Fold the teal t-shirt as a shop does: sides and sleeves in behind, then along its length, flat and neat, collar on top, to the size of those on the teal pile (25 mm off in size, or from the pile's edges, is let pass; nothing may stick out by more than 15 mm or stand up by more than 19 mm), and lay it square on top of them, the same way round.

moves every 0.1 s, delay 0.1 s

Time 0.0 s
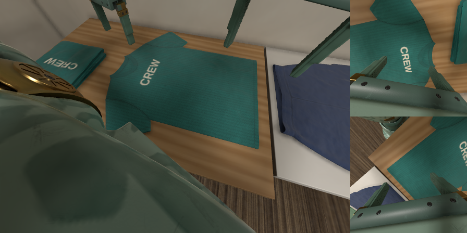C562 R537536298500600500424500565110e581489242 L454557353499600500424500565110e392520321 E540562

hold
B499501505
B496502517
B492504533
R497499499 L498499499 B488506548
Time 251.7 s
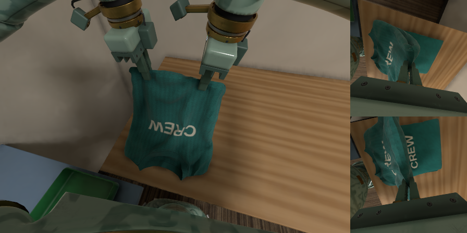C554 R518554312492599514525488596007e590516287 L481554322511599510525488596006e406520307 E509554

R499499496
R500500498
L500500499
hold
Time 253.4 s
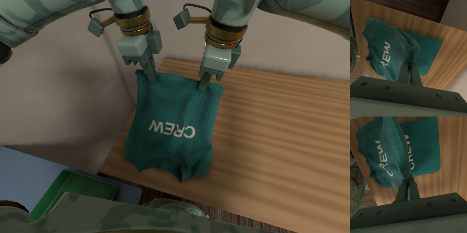C554 R519560319492599512525490596007e590519288 L483560329510599507525490596006e408523309 E509554

R505516519 L505516520498500500500
R505516520499500500500 L505516521
R504516520499499501500 L505516520499500500500
R504516519498499501500 L505516519499500501500
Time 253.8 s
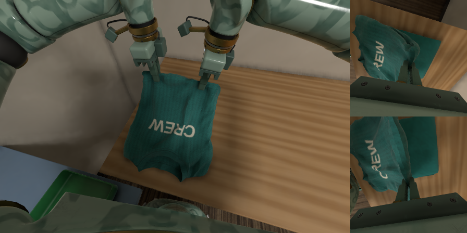C554 R522567328492599510526493596007e589523289 L485567337510599505525493596006e412527311 E509554

R505516519 L505516519498500501500
R505517519499500500500 L505516519
R504517519499501500500 L505517519499499500500
R504517519499500501500 L505517519499499500500
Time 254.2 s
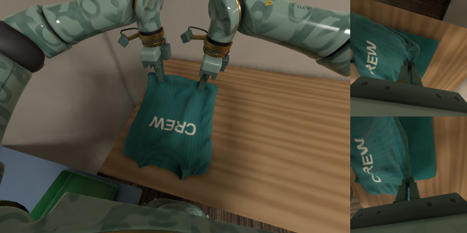C554 R524575336491599507525496597007e587527291 L487575346509600502526496597006e417530313 E509554

R505517518499500501500 L505517519499500500500
R505517518499500500500 L505517518499500500500
R504517518499500500500 L505517518499500500500
R504518518498500501500 L505517518499500500500
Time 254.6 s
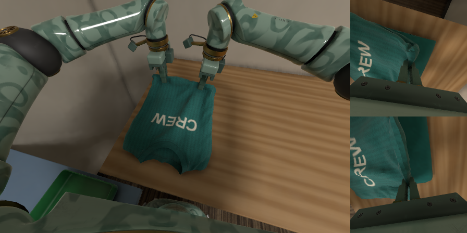C554 R526582344490599504525498597007e584532293 L489582354508600499525499597007e423533315 E509554

R505518519 L505518518499500500500
R505518518499500500500 L505518518499500501500
R504518517499500500500 L505518518498500501500
R504519517498500501500 L505518517
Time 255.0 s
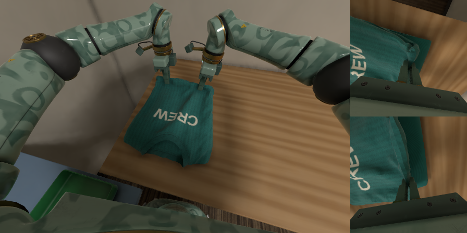C554 R528590352489599501525501597007e579536295 L491590362507600497526501597007e431537316 E509554

R504518516498500501500 L504518516499500500500
R503516514 L503516514499499500500
R502513511499500500500 L503513512499499500500
R502511509499500500500 L503511509499500500500
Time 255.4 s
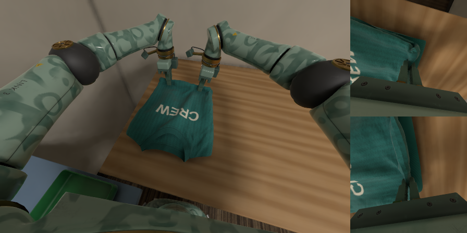C554 R530598359488599498525505597007e571540296 L493598369507600494525504597007e442540316 E509554

R502508507499500500500 L503508507
R501506505 L502506505500500501500
R501503503 L501503503
hold
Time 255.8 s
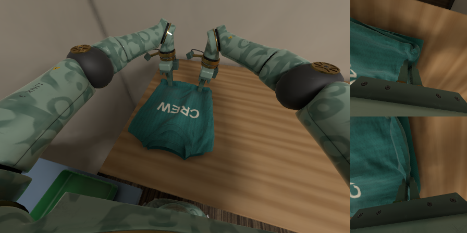C554 R530602362488599497525506597007e565542297 L494602372506600492525506597007e450542315 E509554

hold
hold
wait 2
L500500501
hold
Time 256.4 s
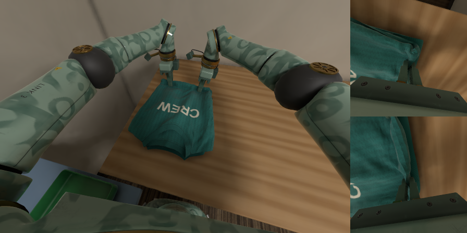C554 R530602362488599497525506597007e564542297 L494602372506600492525506597007e451542315 E509554

hold
hold
R499500500500500500509
hold
hold
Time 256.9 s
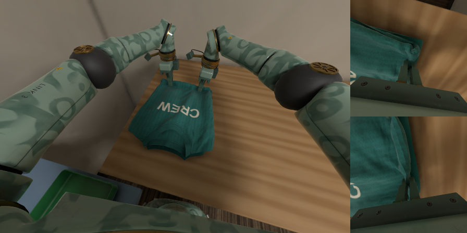C554 R530602362488599497525506597012e564542297 L494602372506600492525506597007e451542315 E509554

R500499500500500501500
R499499500500500502500
R497499500501500503500
R494499500501500504500
